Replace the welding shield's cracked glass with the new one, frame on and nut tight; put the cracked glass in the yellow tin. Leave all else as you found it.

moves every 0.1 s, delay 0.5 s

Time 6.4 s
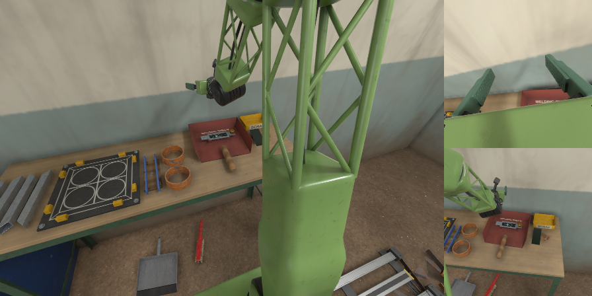C539 R476576452453526584588508546104e525473324

hold
R500498500
R500492500e500492500
R500485500e500484501
R500479500e500479500
R500475500e501478496
R500474500e501478496
R500478500e500479499
R500481500e500480501
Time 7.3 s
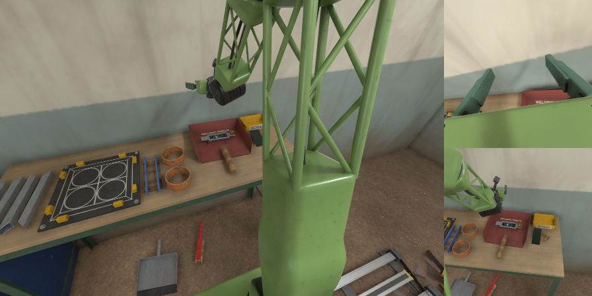C539 R476576452453526584588508546104e525474324

R500481500e500480501
R500480500e500480500
R500480500e500480500
R500480500e500480500
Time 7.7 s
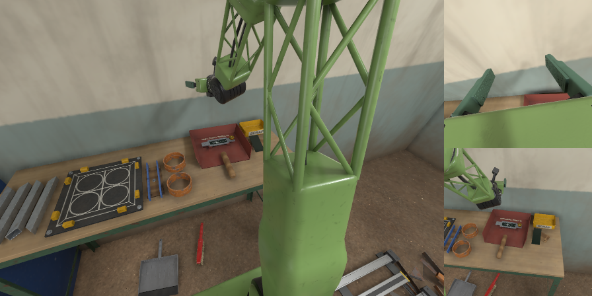C539 R476574452453526584588508546104e526473323

R500481500e500480501
R500485500e499481504
R500491500e499486505
hold
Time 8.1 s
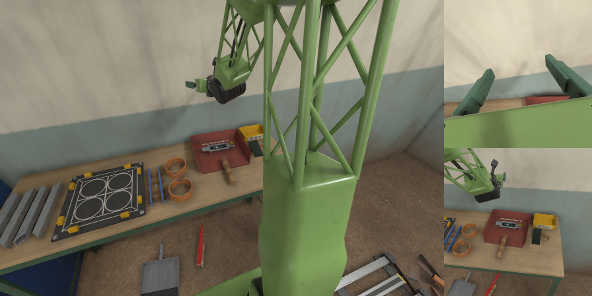C539 R476575452453526584588508546104e526474323

hold
hold
hold
hold
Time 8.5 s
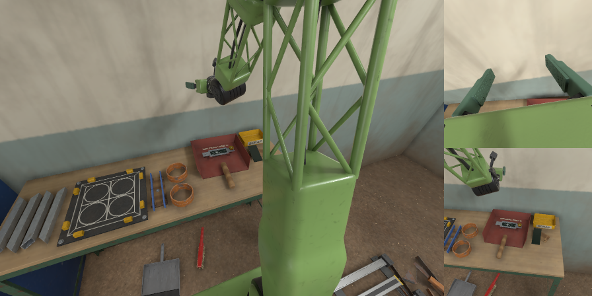C539 R476575452453526584588508546104e525473323

R501504500496502504500
R502509500491505509500
R503513499486508513500
R504516499483511516500
R505518499481512518500
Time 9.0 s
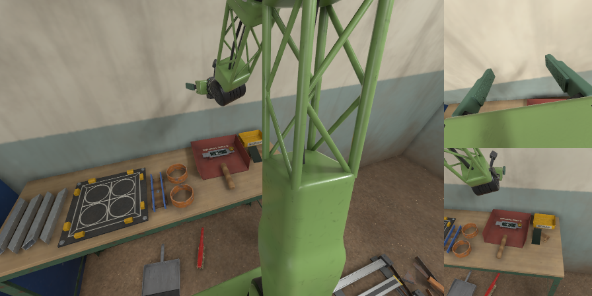C539 R476576452453526584588508546104e525473324

R506519499481513519500
R506518499482514518500
R505519499482515518500
R505519499482516518500
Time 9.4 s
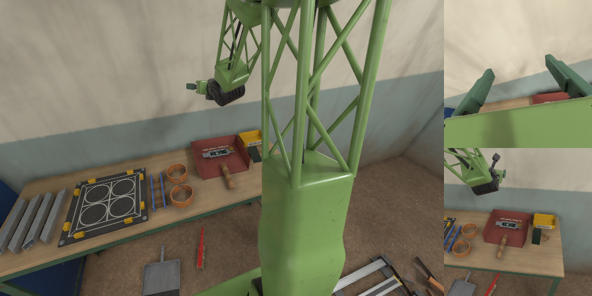C539 R477580452456531584589524538104e525473325

R506518498482516517500
R505518497483517517500
R505519498484518517500
R505518498484518517500
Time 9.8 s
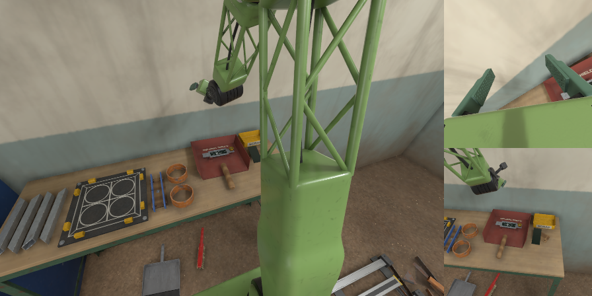C539 R480588451462543582583555509104e524474326

R505518498484518516500
R505518498484519515500
R505518498485520515500
R505518498486521515500
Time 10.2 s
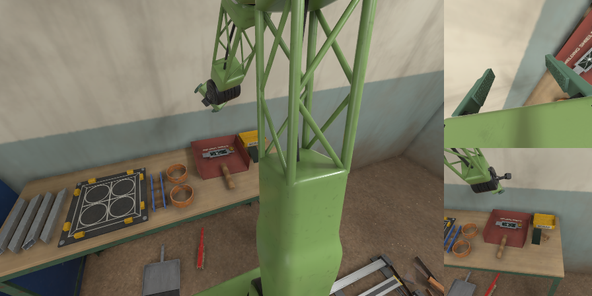C539 R482596451468555577563573473104e523475328

R505518498486522515500
R505518498486522514500
R505517497486522513500
R505517497486523513500
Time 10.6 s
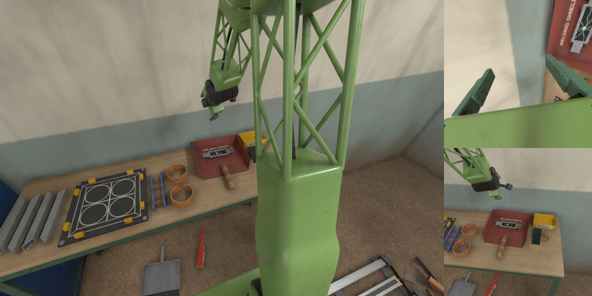C539 R484604450474566570532575442104e522476332

R505517497487523512500
R505515498489521510500
R504514499490519508500
R504513498491519508500
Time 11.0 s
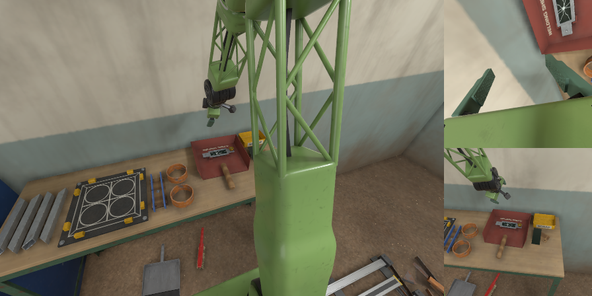C539 R486611449479574564498565424104e520478336

R504515497490521508500
R505515497490522508500
R504513498491519507500
R503509498493515505500
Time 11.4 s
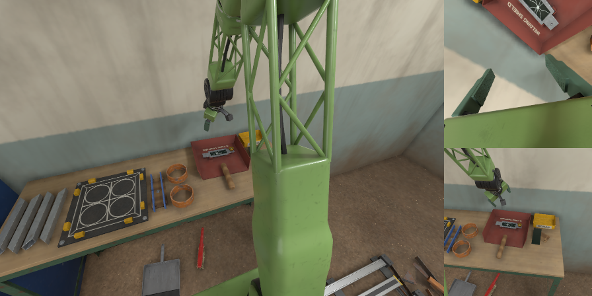C539 R488620448485583553456542421104e519480341

R502506499496510503500
R501504499498506502500
hold
hold
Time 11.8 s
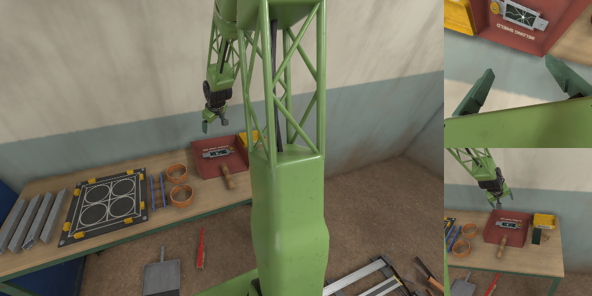C539 R490626447490589544429524434104e518482346

hold
B500502499
B500508493
B500518485
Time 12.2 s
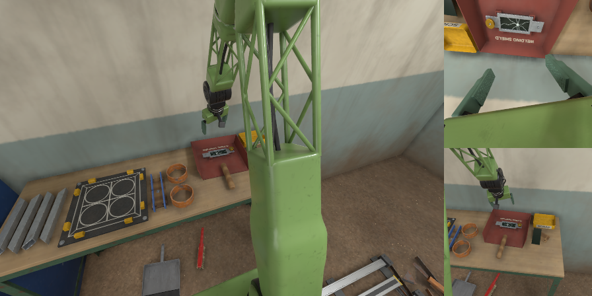C539 R491629446491592539418516445104e517483348

B500528476
R499500500 B499538467
B498547460
B496554454
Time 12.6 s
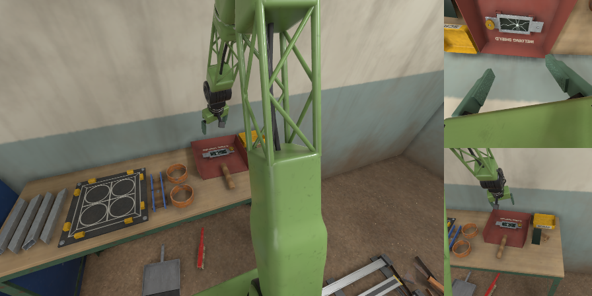C539 R491629446491592539417515446104e517483348

B494559450
B492563447
B488564446
B486562446
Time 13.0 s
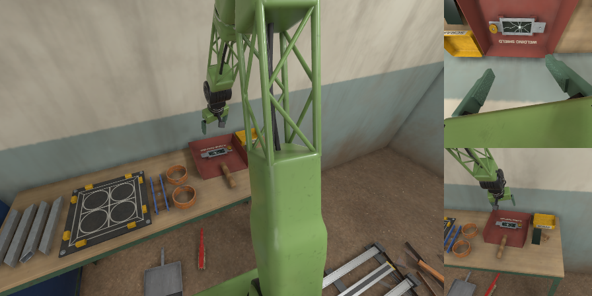C539 R491629446491592539417515446104e518483349

B485559448
B483555451
B482548456
B484540462
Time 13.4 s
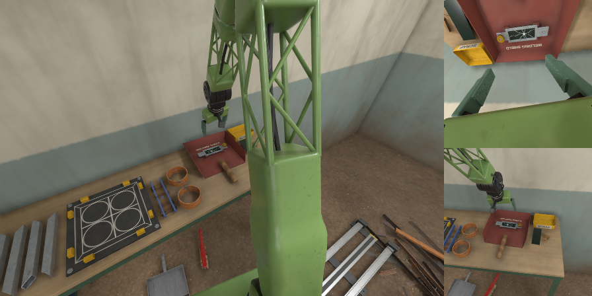C539 R491629446491592539418515446104e519483350

B487532470
B489523478
B493513487
hold
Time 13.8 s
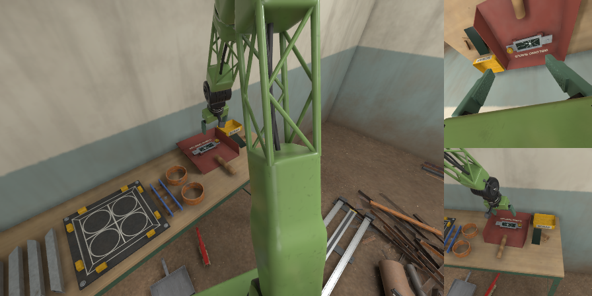C539 R491629446491592539418515446104e518483350

hold
hold
hold
hold
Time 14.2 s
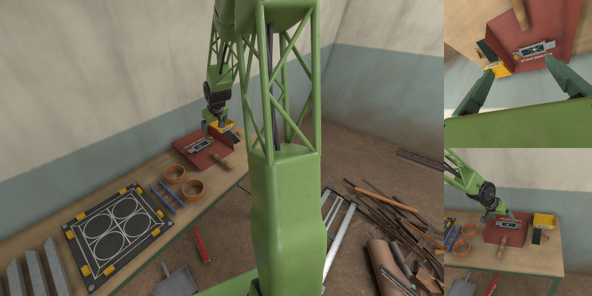C539 R491629446491592539418515446104e517483349

R500501502500504501460
R500503504499508502460
R499505506499512502460
R499506507499516503460
R499507508499519504460
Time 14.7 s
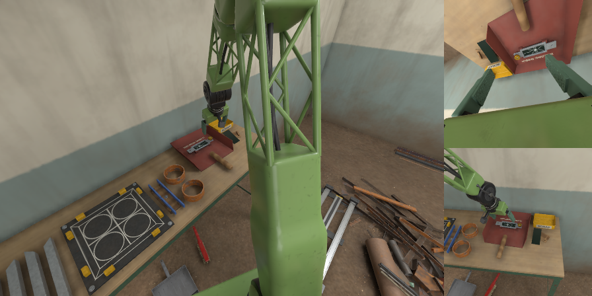C539 R491629446491592539418515446104e517483349

R500507509498521504473
R499508510498524504500
R499510510498526505500
R499510511498528506500
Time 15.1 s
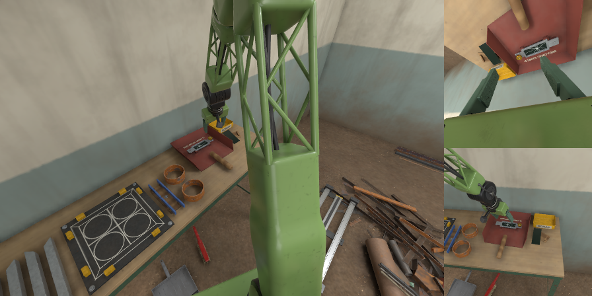C539 R491630448494592539412513455077e516484350

R499511512498529506500
R498512513498530506500
R498511512498531506500
R498511511498531506500
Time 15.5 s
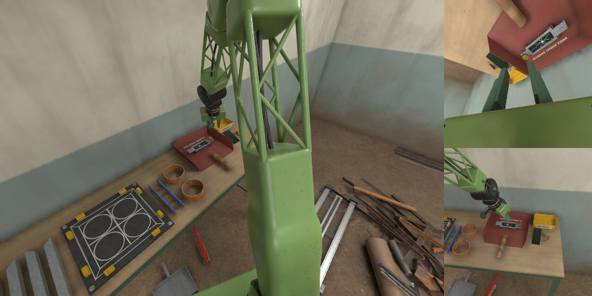C539 R491633451500593538401507485036e513487355

R497511511498530506500
R497512511498530506500
R497511512498530506500
R497511511498530506500
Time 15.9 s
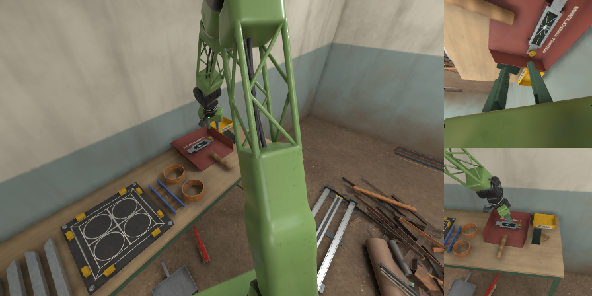C539 R490638456507594533403499522036e509492363

R497511511498530506500
R497511511498530506500
R496512512497530506500
R496512511497530506500
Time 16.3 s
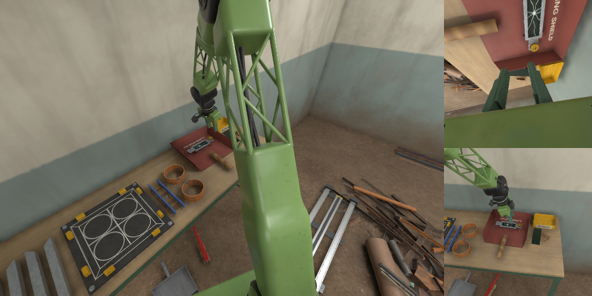C539 R489643461512596525427492568036e506498371

R496512511498530506500
R496511511498530506500
R496511512498530506500
R496512512498530506500
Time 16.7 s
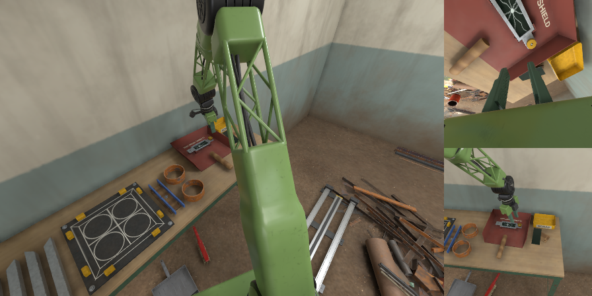C539 R488648466513598516466490594036e505504379

R495513512498528506500
R495516510498524505500
R497518507499519504500
R498516505500512502500
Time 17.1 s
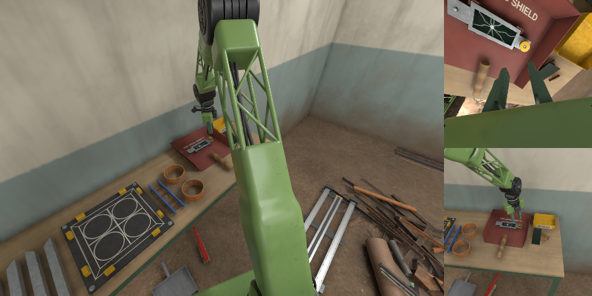C539 R486653471509599506513492599036e504511387

R500512502500505501500
R500507501
R500502500
hold
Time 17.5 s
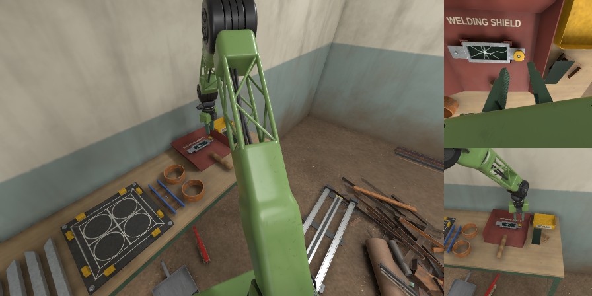C539 R484658476503600501549498587036e505517394

R500500500
hold
hold
R500507500
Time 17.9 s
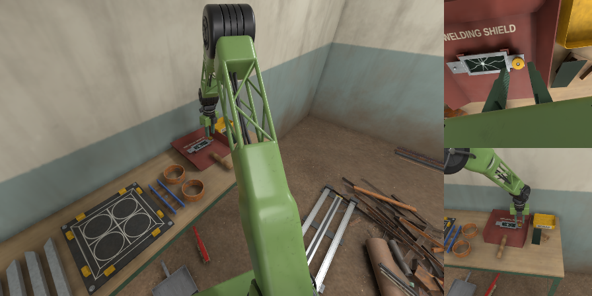C539 R483664477500600500562500579036e505521397

R500515500
R500518500
R500515500
R500512500
R500509500
